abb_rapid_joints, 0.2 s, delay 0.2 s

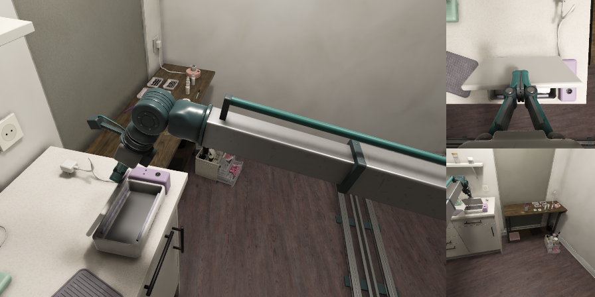R joints -1 98 253 259 0 -70 0, 1120 27 1089, 47 2 -88, 3 -100 0, 0. Torso joints 669. Base. Camera 817 466 1598, 10 -77 -64, -98 -19 8
MoveAbsJ [-1.4,97.7,253.1,259.5,0.2,-69.7,-0.4], vmax, fine, tool0;
g_MoveTo 0.0;
Set_torso [669.1];
Set_base [0.0,0.0,0.0];

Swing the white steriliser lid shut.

MoveAbsJ [-1.4,95.0,228.1,234.4,0.3,-68.5,-0.4], vmax, fine, tool0;
